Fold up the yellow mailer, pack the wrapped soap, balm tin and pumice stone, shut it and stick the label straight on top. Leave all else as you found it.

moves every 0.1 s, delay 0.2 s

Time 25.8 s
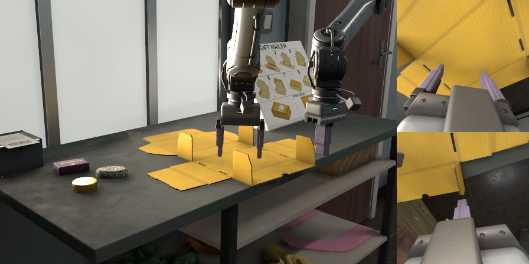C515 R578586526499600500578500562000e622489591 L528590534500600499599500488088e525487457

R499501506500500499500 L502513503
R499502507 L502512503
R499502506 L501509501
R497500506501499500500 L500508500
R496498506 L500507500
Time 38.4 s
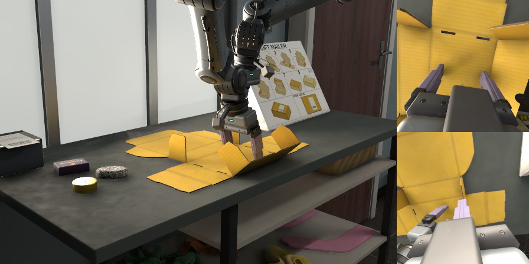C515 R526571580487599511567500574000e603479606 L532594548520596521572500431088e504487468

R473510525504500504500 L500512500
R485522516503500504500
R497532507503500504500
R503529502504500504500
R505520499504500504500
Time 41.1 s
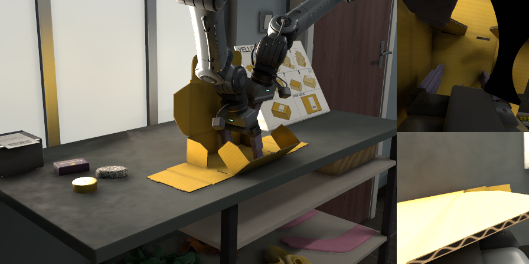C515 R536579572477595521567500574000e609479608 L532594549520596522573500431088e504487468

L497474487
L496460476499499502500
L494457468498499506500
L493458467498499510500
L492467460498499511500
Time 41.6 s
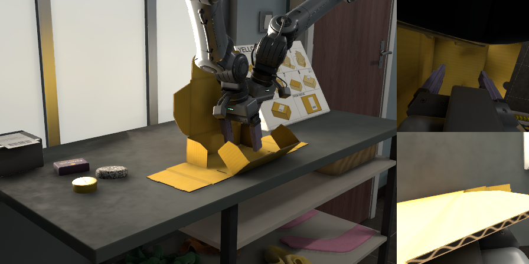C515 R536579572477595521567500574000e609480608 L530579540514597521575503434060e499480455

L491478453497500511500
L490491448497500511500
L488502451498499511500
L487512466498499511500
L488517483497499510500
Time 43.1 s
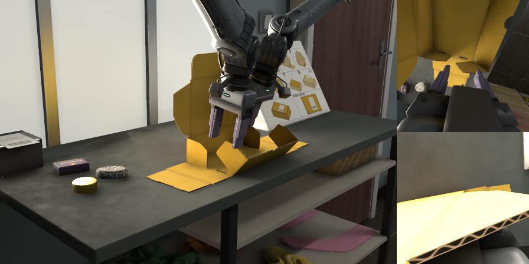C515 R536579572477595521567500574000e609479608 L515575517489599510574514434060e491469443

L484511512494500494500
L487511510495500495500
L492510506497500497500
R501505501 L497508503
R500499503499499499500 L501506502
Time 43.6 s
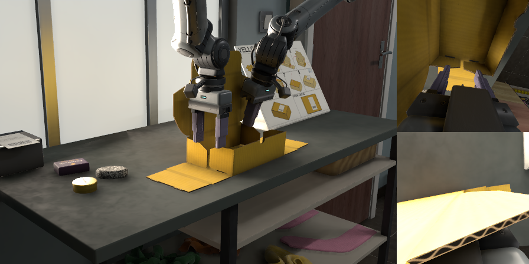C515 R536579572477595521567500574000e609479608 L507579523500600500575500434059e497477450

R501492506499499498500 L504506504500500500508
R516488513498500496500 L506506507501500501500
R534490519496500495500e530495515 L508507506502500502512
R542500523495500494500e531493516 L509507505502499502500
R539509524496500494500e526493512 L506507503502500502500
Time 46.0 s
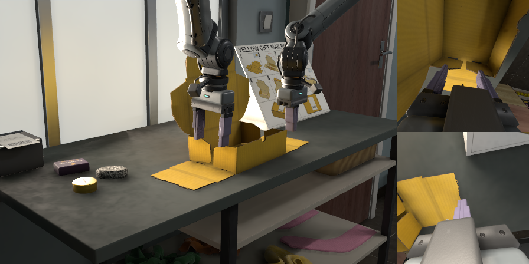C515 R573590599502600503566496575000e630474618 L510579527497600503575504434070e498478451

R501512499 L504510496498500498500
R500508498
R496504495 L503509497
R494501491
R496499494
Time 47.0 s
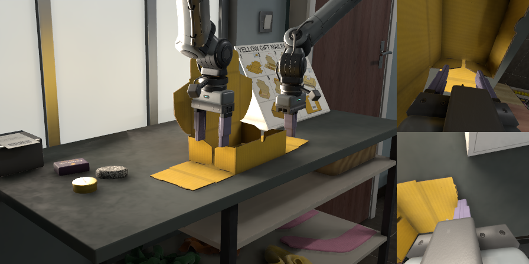C515 R571593598501600501566498576000e629475616 L510579527499600501575502434065e498478452

R491480489487500511500
R490481487487500511500
R493488490491500508500
R496496494
hold
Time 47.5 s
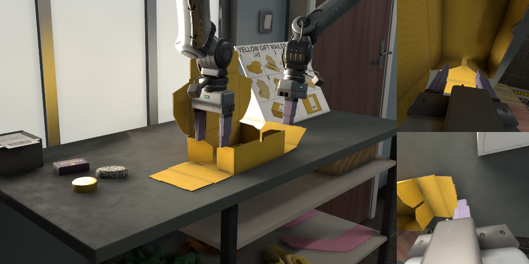C515 R568583594485597483564522574000e638470621 L510579527499600501575502434065e498478452

hold
R499500496
hold
R498499494498499501500
R496498492497499502500
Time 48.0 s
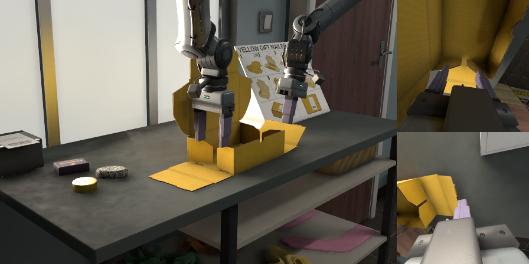C515 R568583594485597483564523573000e638470621 L510579527499600501575502434065e498478452

R494497490497500503500
R494496490497500503500
R496497493
hold
hold
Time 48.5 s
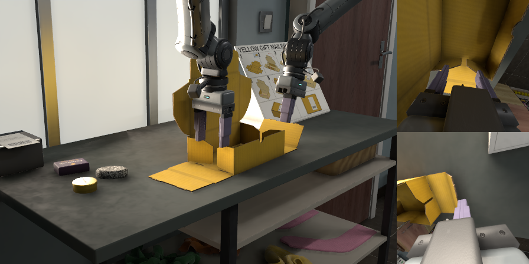C515 R566581591482596479563528573000e638470621 L510579527499600501575502434065e498478452

R501503499499500501500
R510511508497500503500
R518520517495500504500
R516527514495500504500
R507527507494500505500
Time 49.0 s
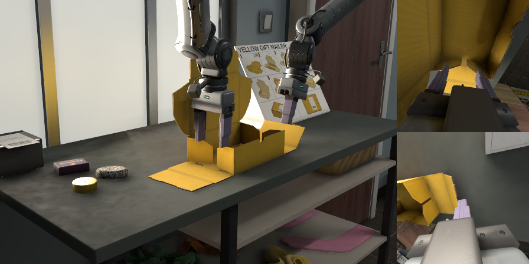C515 R569586595479594475562533571000e641470620 L510579527499600501575502434065e498478452

R499516498492500507500
R494503494491500509500
R490496487493500506500e497501499
R487494482e495501500
R481496477
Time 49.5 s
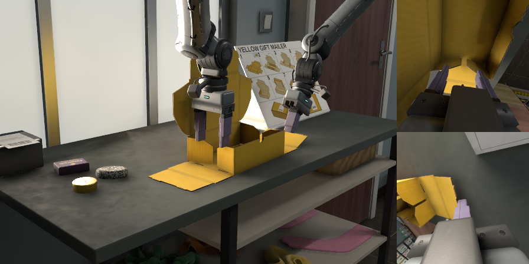C515 R569592595468587463557549566000e638473618 L510579527499600501575502434065e498478452

R482499477
R486495482
R487490482500500500540
R489485484500500500540
R492481487500500500540
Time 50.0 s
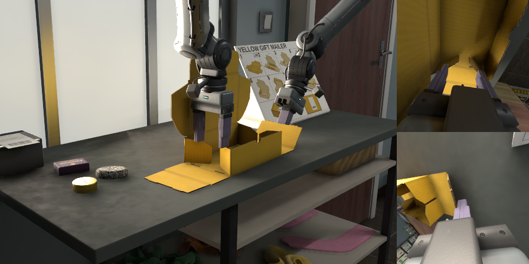C515 R560587585468587462557550566000e636474617 L510579526499600500575501434067e499479452

R492480487500500500540
R490481485499500501540
R486484480498500502540
R487489482500500501533
R486493481e489503498
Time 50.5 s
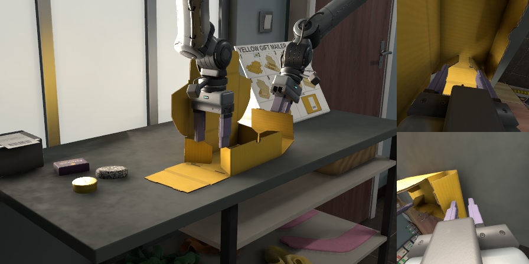C515 R556579580467587462557550565042e638473618 L510579526499600500575501434067e499479452

R483496478
R484501481502500498500
R487505484504500496490
R488505485506500494500
R489504486507500493500
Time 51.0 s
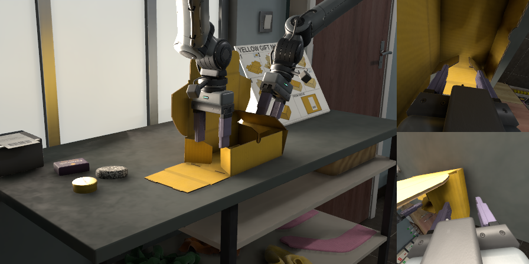C515 R547577569469588465558547567060e630477614 L510579526499600500575500434067e499479452

R491504488509499492500
R495505492511499491500
R498504496508500493500
hold
R502501501
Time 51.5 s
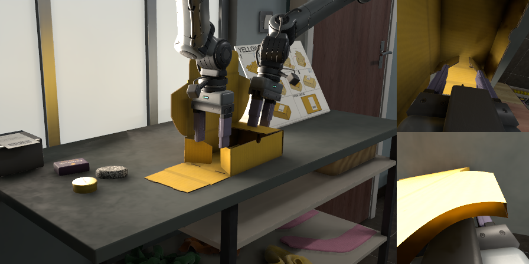C515 R542579564482596479563528573050e618480609 L510579526499600500575501434067e499479452

hold
hold
hold
R495505500508501500500
R489510500516502500500
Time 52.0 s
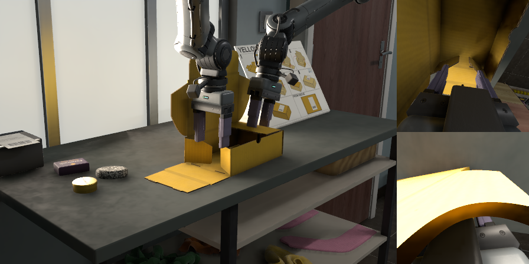C515 R542579564482597481563526573050e618480609 L510579526499600500575501434067e499479452

R489511502518502502500e483503491
R495509507518502503500e487501496
R499508509515502503500e491500498
R501506508511502504500
R501504507510501504500
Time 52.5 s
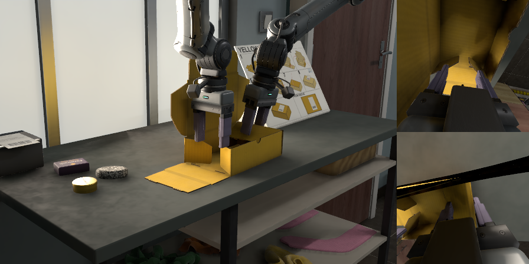C515 R538583565478597508565508576050e611482605 L510579526500600500575501434067e499479452

R501505507511500504500
R499507505513500505500
R499507505516500507500
R499507504518500508500
R500507504518499508500
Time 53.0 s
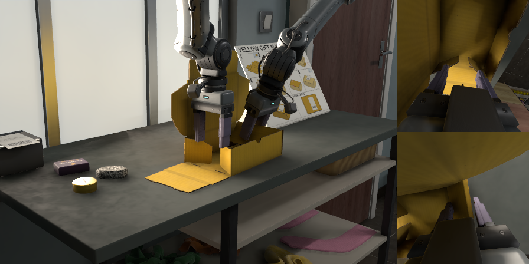C515 R537586568467588534565495576050e604481603 L510579526500600500575500434067e499479452

R500505503517498507500
R501503504515498506460
R503501504509499504460
R506500506503500501460
R506501506500500500500
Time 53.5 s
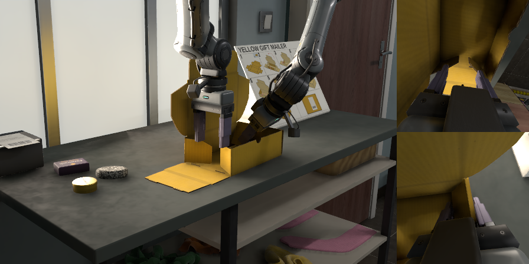C515 R537588569457573552564485575051e592481593 L510579526500600500575500434066e499479452

R504501504498500501460
R501500499495500504500e498496507
R499501497494500505500
R500501497493501505500
R500501498493501505500
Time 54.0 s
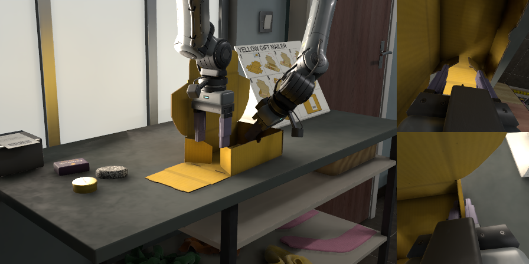C515 R538588571452574547565493576014e592479597 L510579527500600500575500434066e499479452

R501501498496501503500
R501501499
hold
hold
R501501499499500501510
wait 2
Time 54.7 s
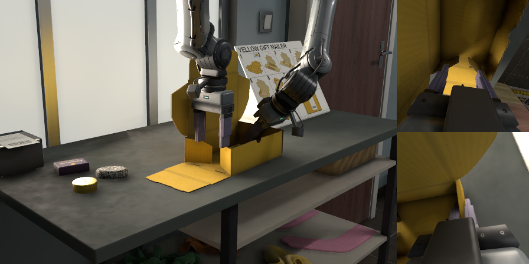C515 R538588571449574543565501576013e593479599 L510579527500600500575500434066e499479452

hold
hold
hold
R503500502503500497509
R504500505509500492500
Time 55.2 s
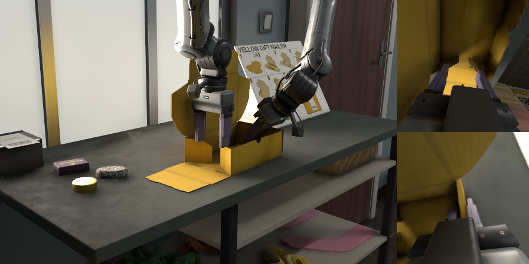C515 R538588571449574543565501576029e593479599 L510579527500600500575500434066e499479452

R505501506513500488500
R506501507514500487500
R506503506511500490500
R504505503506500495500
R503506503
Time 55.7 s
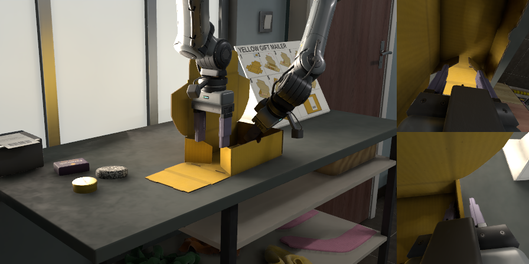C515 R540588573462572558562474574032e593481593 L510579527500600501575501434066e499479452

R504508503
R504509504
R504511504
R504512504
R504513505
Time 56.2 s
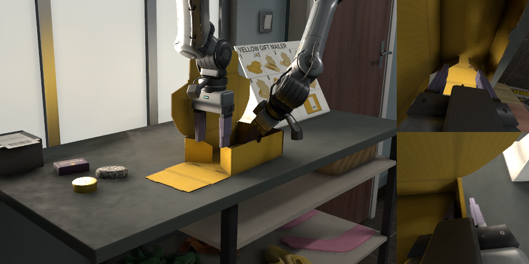C515 R540589573463573557562474574032e594482592 L510579527500600501575501434066e499479452

R503513505
R503511505 L502508498500500501500
R501508504501500505500
R499502501496500510500
R497497500492501514500
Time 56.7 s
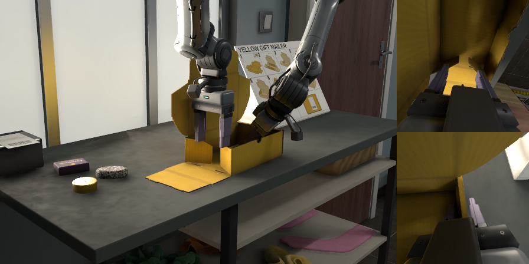C515 R540591572463575554562476575032e594482592 L510579527500600500575500434066e499479452

R497495499490501514500
R499496499491500511500
R499497498
R500499499
hold
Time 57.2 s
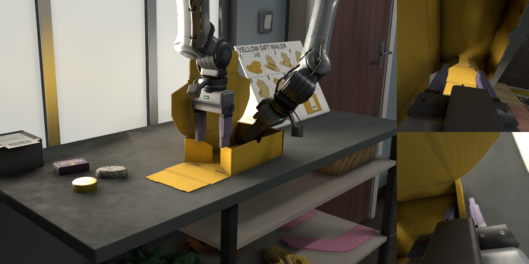C515 R538589572450575543565499576032e595480599 L510579527500600500575500434066e499479452

R502501499500500501500
hold
R501500500
R500501500500500500478 L501505498500500500505
R501505500e505504495 L498501497500498500500
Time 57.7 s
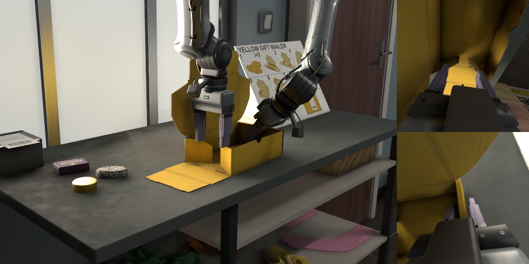C515 R538589571449574543565500576032e594480598 L510579527500600500575500434066e499479452

R501507499e507506493 L494494490500495501500
R501508499e507506493 L488485479500490501500
R501508500e505505492 L482485473500481500460
L475493472500470501460
L472504473500464501460
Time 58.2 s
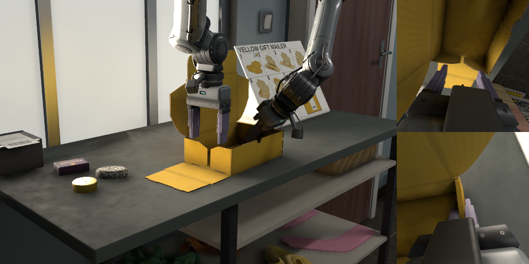C515 R538590571450575543565500576014e597481597 L505574519500600500585500448071e500474444

R501508500501500500496 L473512472500463501460e521497485
R501508500501500500505 L475516472500462501460
L476518471500462501460
L475519472500463501500
L477519472499463501500
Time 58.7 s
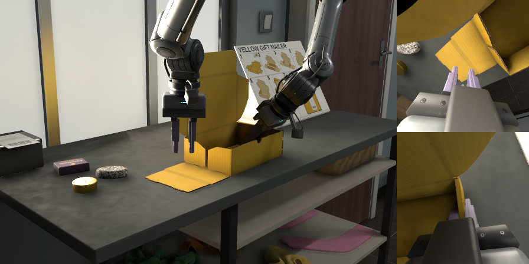C515 R538590571450575543565500576014e597481597 L490581504498600499598502517011e511472437

L480516475499463501500
L485512481500463501500
L491508488500472501500
L497503495500487501500
hold
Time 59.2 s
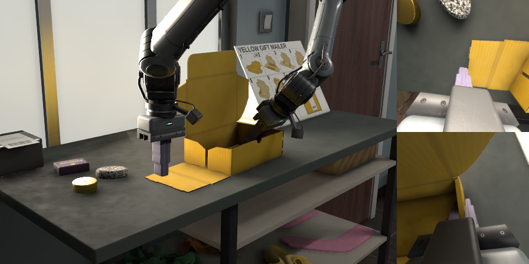C515 R538590571450575543565500576014e597481597 L481589492498600498567503575000e523477440

hold
L500500499
L499505500
L498515501499501500500
L499517502499502500500
L501512501
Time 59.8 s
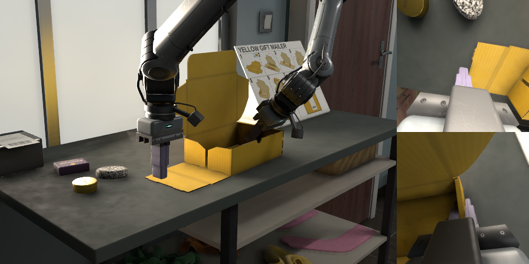C515 R538590571450575543565500576014e597481597 L480592493498600497565504576000e522478442

L503507502
L506503507
L507500507
L505499504
L505496503501500499500
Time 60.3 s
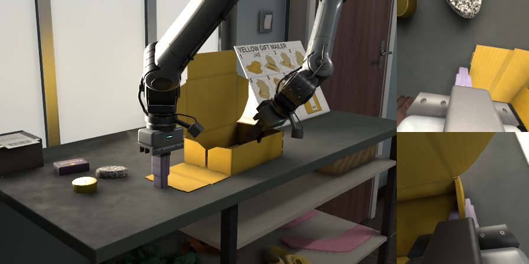C515 R538590571450575543565500576014e597481597 L482595495497600497566504575000e522479444

L505491504503500497500
L506487505506500495500
L507483507509500493500
L510481510511501490500
L512481513514501488500
